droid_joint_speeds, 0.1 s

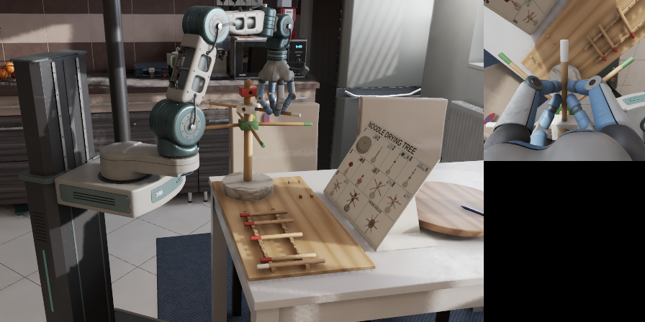R joints -4 -62 16 84 -2 80 -145, 369 372 1068, 1 0 -100, -83 -55 -1, 18, tips 0 -18 157, 18 0 157, 0 18 157, -18 0 157. Torso joints 582. Base. Camera 816 -1087 1439, -34 88 -34, 93 36 1

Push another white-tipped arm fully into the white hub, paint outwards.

[0.00, 0.00, 0.00, 0.00, 0.00, 0.00, 0.00, 0.98, 0.000, -0.024, 0.008, 0.036, 0.000, 0.015, 0.000, 0.046, 0.020, -0.044, 0.000, 0.021, 0.000, 0.000, 0.000, 0.00]
